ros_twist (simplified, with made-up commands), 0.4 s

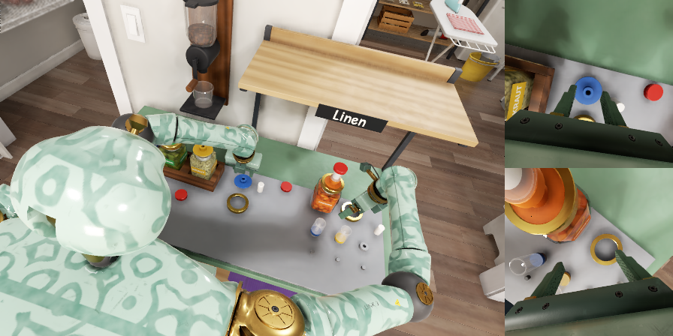R 570 -459 85, 15 20 -97, 77 -63 -1, 94. L 606 -76 69, 27 -1 -96, 1 -100 1, 45. Base. Camera -1 -193 802, 65 10 -75, 27 -96 11

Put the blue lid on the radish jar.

right_twist: {linear: {x: 0.060, y: -0.044, z: -0.057}, angular: {x: 0.03, y: -0.02, z: 0.14}}
right_gripper: {position: 0.094}
left_twist: {linear: {x: 0.000, y: 0.000, z: 0.000}, angular: {x: 0.00, y: 0.00, z: 0.00}}
left_gripper: {position: 0.045}
cmd_vel: {linear: {x: 0.000, y: 0.000}, angular: {z: 0.000}}
